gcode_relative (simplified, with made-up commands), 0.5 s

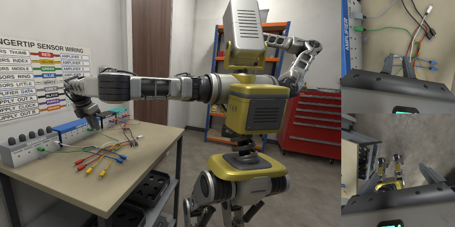R 290 -180 352, 0 0 -100, 0 -100 0, 110. L 190 609 109, 27 -24 -93, -67 -74 0, 25. Base. Camera -596 425 388, 94 -20 -27, -20 -98 4

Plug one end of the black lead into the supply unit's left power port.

T2 G91 G1 X6.7 Y-45.5 Z-1.9 A0.7 B0.7 C-37.4 S27.9
